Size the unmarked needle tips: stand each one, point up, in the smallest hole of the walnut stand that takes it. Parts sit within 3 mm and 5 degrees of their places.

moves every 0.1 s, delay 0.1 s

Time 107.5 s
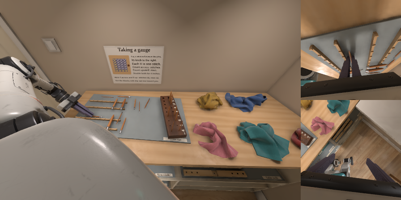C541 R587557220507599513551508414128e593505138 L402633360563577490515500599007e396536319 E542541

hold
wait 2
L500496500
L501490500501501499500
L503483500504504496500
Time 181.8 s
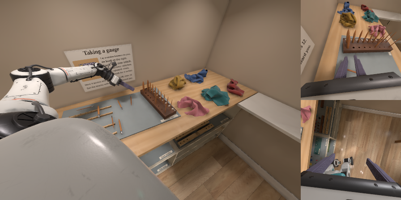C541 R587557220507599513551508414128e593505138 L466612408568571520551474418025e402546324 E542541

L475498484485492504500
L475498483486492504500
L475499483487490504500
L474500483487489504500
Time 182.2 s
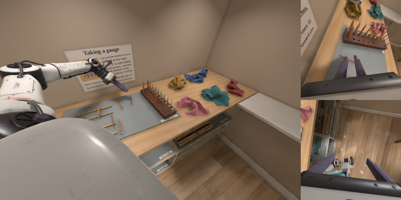C541 R587557220507599513551508414128e593505138 L456611402562578512561462431025e399541322 E542541

L473500483487489504500
L474500482488488505500
L474501482489488505500
L473501483490488506500e493486490
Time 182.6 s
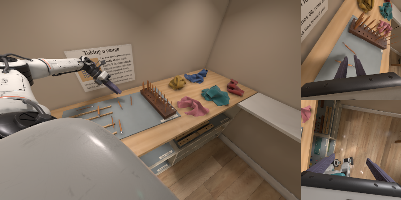C541 R587557220507599513551508414128e593505138 L443611393554584506576454453025e395534318 E542541

L474502483490487506500e493487489
L475502483491487506500
L475503484491487507500
L476504484491487507500
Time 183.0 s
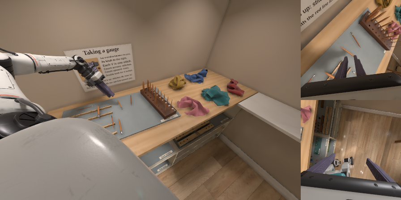C541 R587557220507599513551508414128e593505138 L432612386546589503587456476025e392527313 E542541

L477504485491488508500
L478504485492488508500
L480505486492487508500
L481506487492487509500
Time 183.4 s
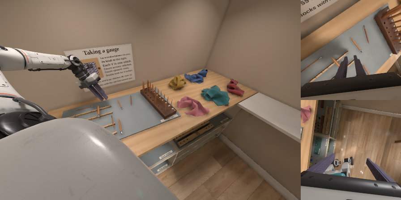C541 R587557220507599513551508414128e593505138 L421613379535594499594465499025e391521310 E542541

L483507488492488510500
L485507490492488510500
L487507491492488510500
L489508491493488510500
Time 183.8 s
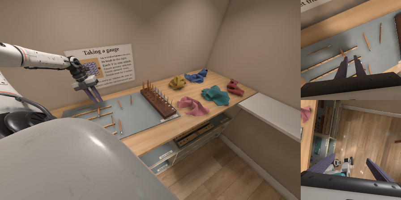C541 R587557220507599513551508414128e593505138 L414616374522597493596480521025e393518310 E542541

L492508493493489510500
L494508495493490510500
L496507497496493507500
L499506498
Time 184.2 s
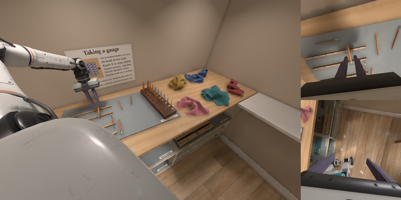C541 R587557220507599513551508414128e593505138 L410620370509599485592498539025e395519314 E542541

L500504499500500500500
L500504499
L500503500
hold
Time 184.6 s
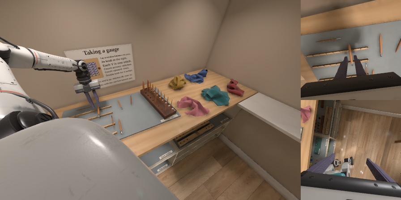C541 R587557220507599513551508414128e593505138 L410622370507599484591500541025e395520315 E542541

hold
hold
L500511499
L501522497
L501523497
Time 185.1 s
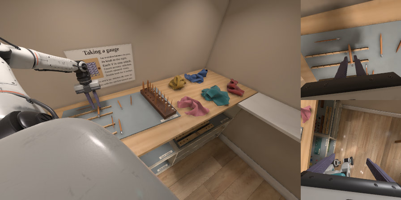C541 R587557220507599513551508414128e593505138 L409624370507599484591500541025e395521315 E542541

L501517497
L501510498
L500505499
hold
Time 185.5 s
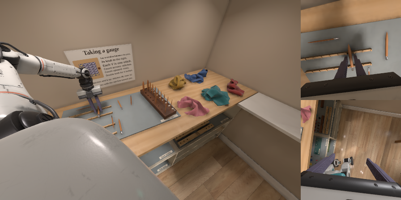C541 R587557220507599513551508414128e593505138 L410632368507598484591500541025e395525316 E542541

hold
L500500500500500500475
hold
hold
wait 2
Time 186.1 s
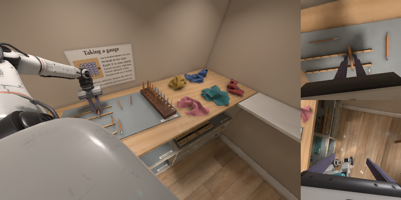C541 R587557220507599513551508414128e593505138 L410632368507599484591500541015e395525316 E542541

hold
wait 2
L501496500
L501490501500501499500
L503485502504503495500
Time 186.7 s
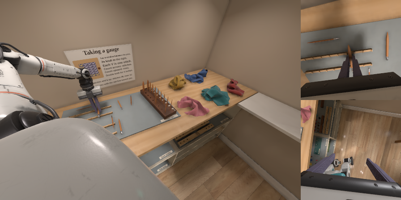C541 R587557220507599513551508414128e593505138 L410632368507599484591500541011e396525316 E542541

L506482503507506492500
L509480505509508490500
L512481507510509489500
L515482508510510489500
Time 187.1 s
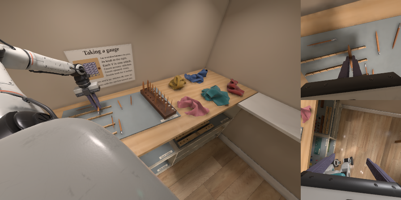C541 R587557220507599513551508414128e593505138 L413624370516598493594487533011e394518312 E542541

L517482509509510489500
L519483510509511490500
L521483512510511490500
L524484513510511490500
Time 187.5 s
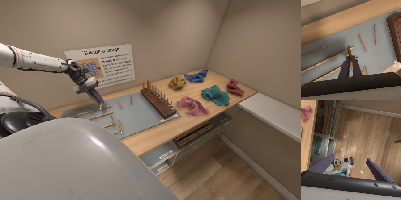C541 R587557220507599513551508414128e593505138 L419617373530595502594470517011e391516307 E542541

L525485514511511491500
L526486514511511492500
L527486515511511492500
L529487516511511492500
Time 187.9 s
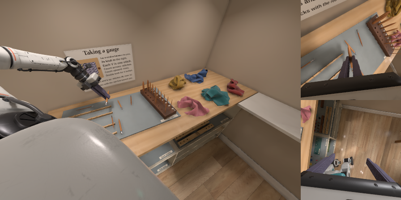C541 R587557220507599513551508414128e593505138 L431609380545588512589455492011e389518305 E542541

L530488516511511492500
L530489517512511493500
L530490517512511493500
L531490517512510493500
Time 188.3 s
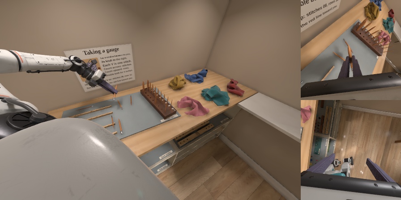C541 R587557220507599513551508414128e593505138 L444604387557580517580449469011e389523307 E542541

L531491517513510494500
L531493517513510494500
L531494517513510494500
L530495516514509494500
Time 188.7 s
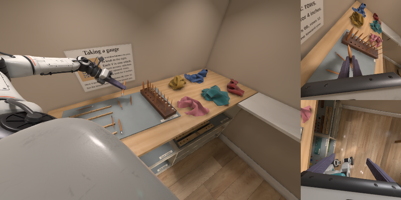C541 R587557220507599513551508414128e593505138 L457600395568570521569450447011e391530312 E542541

L529495516514509494500
L528497516514509494500
L528498516514508494500
L526499515514508494500
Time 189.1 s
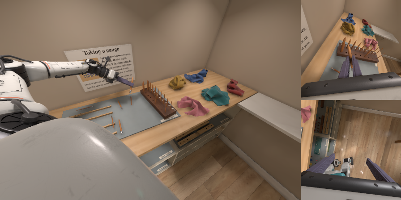C541 R587557220507599513551508414128e593505138 L470598402577559524555457428011e395537318 E542541

L525500514515508494500
L523502513515507494500
L521504512515506493500
L520504511515506493500
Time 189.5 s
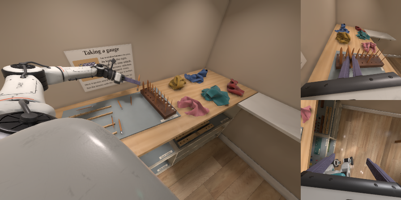C541 R587557220507599513551508414128e593505138 L482598408585546526542470414011e401543323 E542541

L518505509515506493500
L515507508515506493500
L513508507515506492500
L510510505513505492500
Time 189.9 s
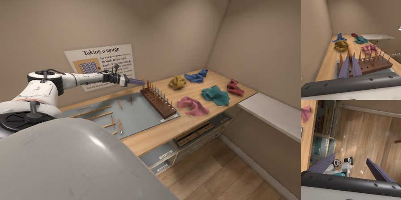C541 R587557220507599513551508414128e593505138 L489601412592530526531487406011e408552328 E542541

L507511504511504493500e522521507
L504510502507502496500
L502507501
L500506500
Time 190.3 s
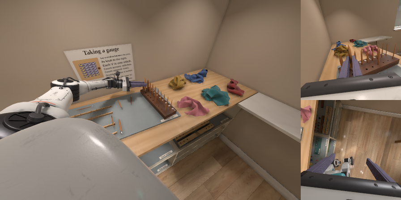C541 R587557220507599513551508414128e593505138 L493605414596517524524500403011e417561331 E542541

L500505500
hold
L500501500
hold
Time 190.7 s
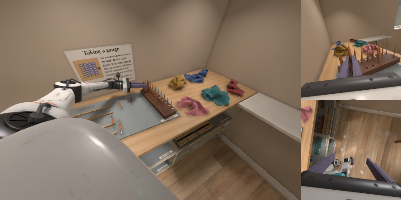C541 R587557220507599513551508414128e593505138 L493607414596517524525500403011e418562331 E542541

hold
L500505500
L501509500501500500500
L501509500
L500507501
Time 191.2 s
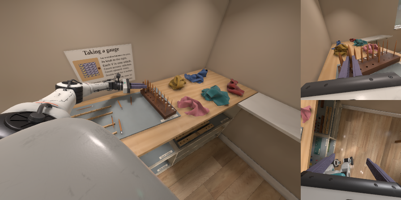C541 R587557220507599513551508414128e593505138 L493609414596517524525500403011e419564331 E542541

L500507501
L501507500
L500507500
hold
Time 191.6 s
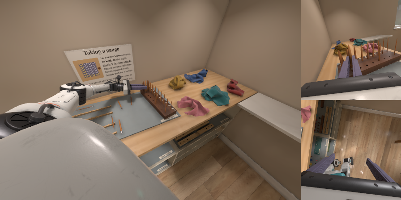C541 R587557220507599514551508414128e593505138 L493611414596516524525501403011e421566332 E542541

hold
hold
hold
hold
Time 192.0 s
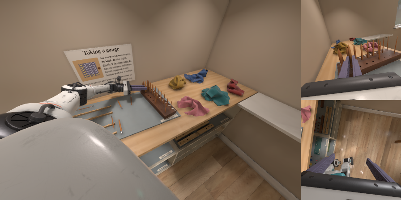C541 R587557220507599513551508414128e593505138 L493613414596517524525500403011e422566332 E542541

L501499500
L501499501
hold
hold
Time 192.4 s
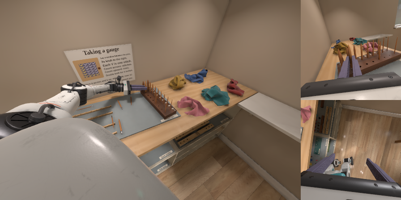C541 R587557220507599513551508414128e593505138 L493613414595517524524500403011e422566332 E542541

L500506500
L500512500
L501513501
L501508501500500500511
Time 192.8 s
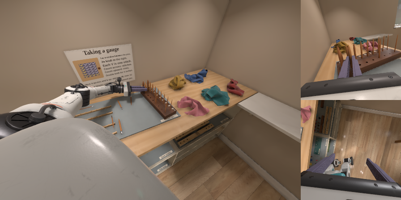C541 R587557220507599513551508414128e593505138 L493616414596517524525500403011e424568332 E542541

L501504500
hold
hold
hold
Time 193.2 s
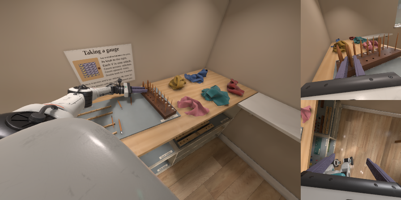C541 R587557220507599513551508414128e593505138 L493617414596517524524500403022e426570332 E542541

hold
L494499499
L487498497
L480496495
L478496495
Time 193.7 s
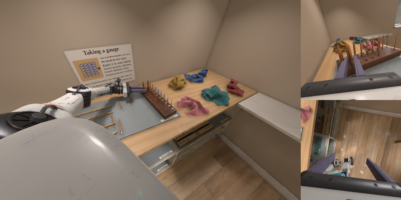C541 R587557220507599513551508414128e593505138 L491617414595517524525501403022e424569331 E542541

L484496497497498500500
L493497498494496500500
L494496498491493500500
L492496498488490499495
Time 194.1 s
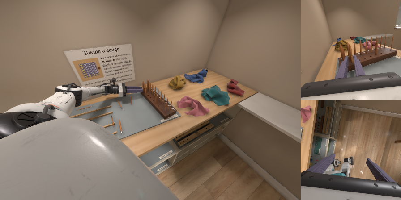C541 R587557220507599513551508414128e593505138 L484615412595518527528496404022e416566329 E542541

L489496497486489499500
L488497496485489499500
L486497495485489499500
L484497495485489499500
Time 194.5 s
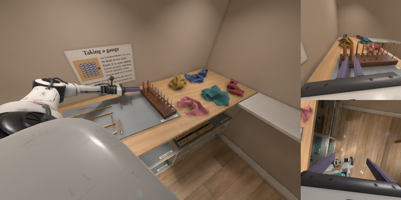C541 R587557220507599513551508414128e593505138 L480614411590524537543477412017e405556325 E542541

L482497495485490499500
L481497494486490498500
L480497493486490497500
L478498493485490497500
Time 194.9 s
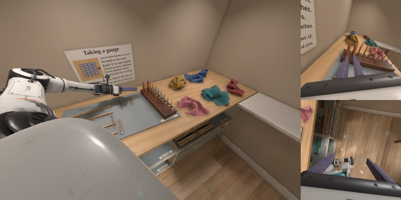C541 R587557220507599513551508414128e593505138 L472612408583531546555458428017e399545321 E542541

L477498493485490497500
L476499492486490497500
L476499492486490497500
L475499492485490497500
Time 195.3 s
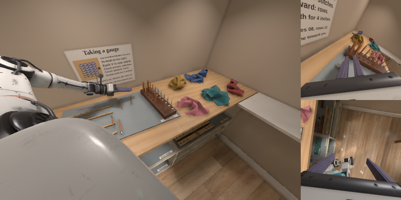C541 R587557220507599513551508414128e593505138 L462611405577538551563441449017e395534318 E542541

L474499492485490496500
L472500491486489496500
L472500490486489496500
L472500490486490496500e498484492
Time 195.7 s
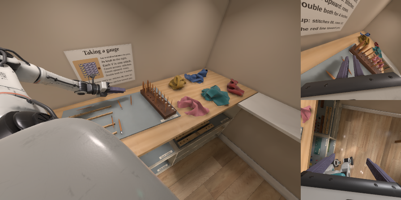C541 R587557220507599513551508414128e593505138 L450611401571546554565429474017e394525315 E542541

L471500491486490496500
L471500491486489496500
L471501490486489496500
L471501490487489495500
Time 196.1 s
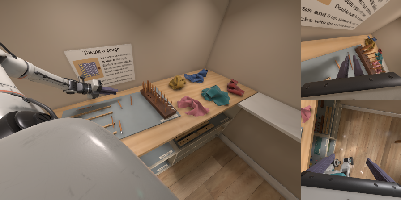C541 R587557220507599513551508414128e593504138 L437611397565553554562422502017e394518312 E542541

L470502491487489495500
L471502491487489495500
L471502490487488496500
L471502491487488496500
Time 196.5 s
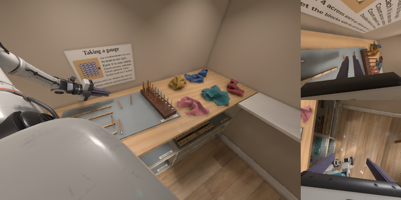C541 R587557220507599513551508414128e593504138 L424612393560559554554420528017e395513311 E542541

L471502491487488496500
L472503491487488496500
L472503491487488496500
L473503491487488496500
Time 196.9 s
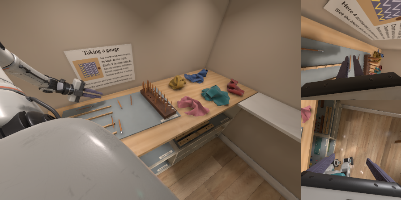C541 R587557220507599513551508414128e593504138 L411613389554566552541425552017e397510311 E542541

L474503491487487496500
L474504491488487497500
L475504492488487497500
L477504493487487497500
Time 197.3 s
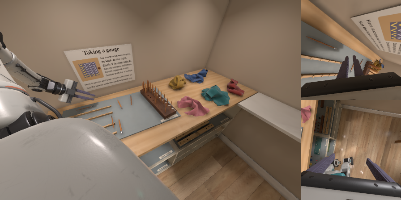C541 R587557220507599513551508414128e593505138 L400614385549573548525435572017e399509313 E542541

L478505493487487497500
L479505493488487498500
L480505493487487498500
L482505494487488498500
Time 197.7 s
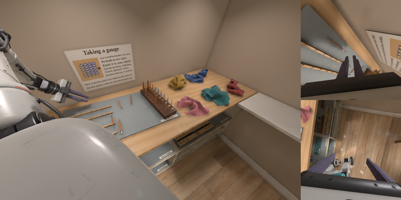C541 R587557220507599513551508414128e593505138 L390616381543580543506450587017e401510316 E542541

L484505495487488499500
L485505495487487499500
L486505495487487499500
L488506496488488499500
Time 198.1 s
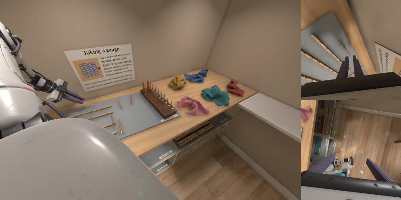C541 R587557220507599513551508414128e593505138 L382618379537586534487469594017e403513319 E542541

L494504498493493500500
L498501500497498500500
L500499500
hold
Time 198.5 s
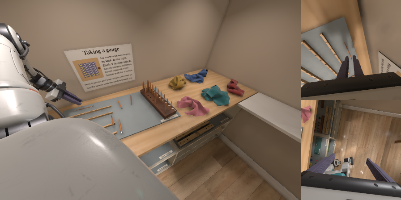C541 R587557220507599513551508414128e593505138 L379620378535590527476480595017e403516321 E542541

hold
hold
L497503499495495500500
L494505498489489500500
L494507498486488500500
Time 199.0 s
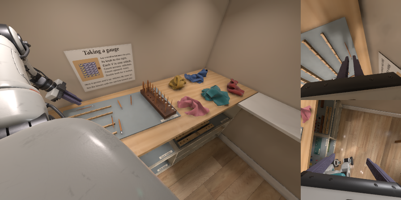C541 R587557220507599513551508414128e593505138 L379620378534590526473483595017e404516322 E542541

L496507499487489500500
L498505499492493500500
L500504500
L501503501
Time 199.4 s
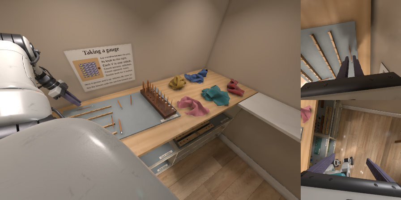C541 R587557220507599513551508414128e593505138 L377623377531594514459500591017e405522324 E542541

L501504500
hold
hold
hold
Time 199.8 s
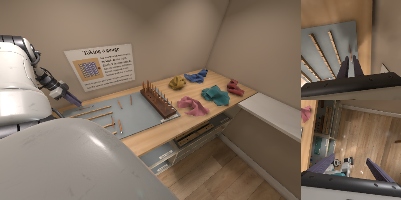C541 R587557220507599513551508414128e593505138 L377624377531594514459500591017e404523324 E542541

L504511502
L507521503
L506522502499500500500
L505516502
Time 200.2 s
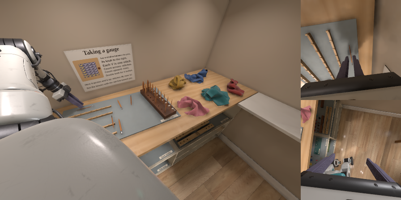C541 R587557220507599513551508414128e593505138 L379629378531594514459500591017e403525324 E542541

L504510502
L502505501
hold
hold
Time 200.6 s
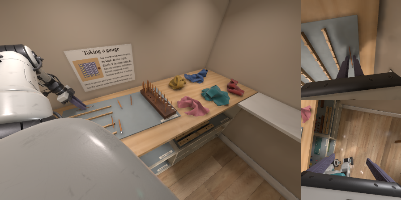C541 R587557220507599513551508414128e593504138 L380634378531594514459500591017e402528324 E542541

hold
L500501500500500500483
hold
hold
hold
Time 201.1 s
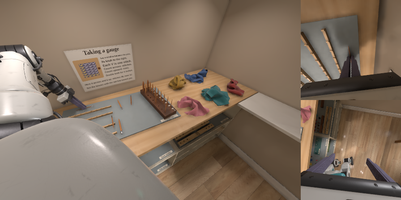C541 R587557220507599513551508414128e593505138 L380634378531594514459500591005e402528324 E542541

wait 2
L500498500
L501494500501501500500
L504490501506506500500
L505487500510510500500
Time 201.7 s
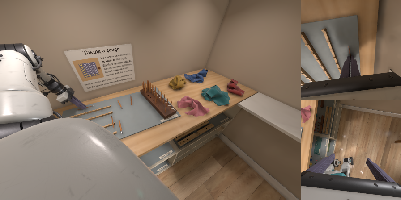C541 R587557220507599513551508414128e593504138 L380633378531594514460500591004e403527324 E542541

L506486500512511500500e504480498
L509486499513512500500
L511487499514513500500
L513487499514513500500
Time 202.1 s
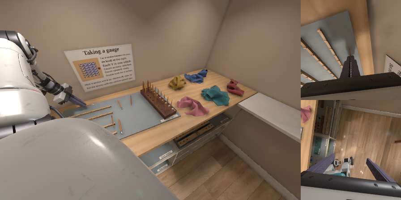C541 R587557220507599513551508414128e593505138 L383627378534591525475483595004e404519323 E542541

L515487499513513500500
L518487499513513500500
L520488499514513500500
L521488499514513500500
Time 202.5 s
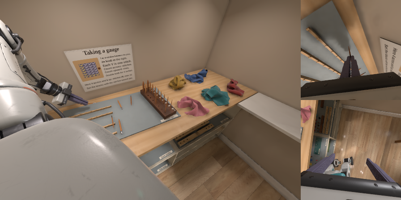C541 R587557220507599513551508414128e593505138 L390621378540584536494463593004e403511318 E542541

L522488499514513500500
L524488499513513500500
L525489498513513500500
L527489498514513500500
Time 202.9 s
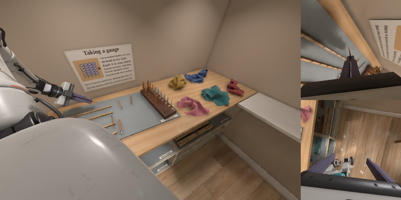C541 R587557220507599513551508414128e593505138 L400616377547576545511444582004e401506313 E542541

L528489498514513500500
L529489498514513500500
L530490498513513500500
L531491498513513499500
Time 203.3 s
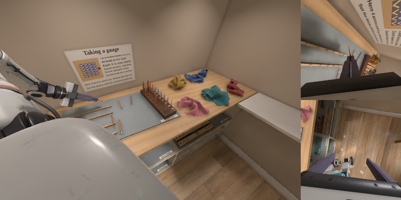C541 R587557220507599513551508414128e593505138 L412611377556566550526428565004e398504308 E542541

L532490498514513499500
L533491497514513500500
L533491497514512500500
L534492497514513500500e497505499
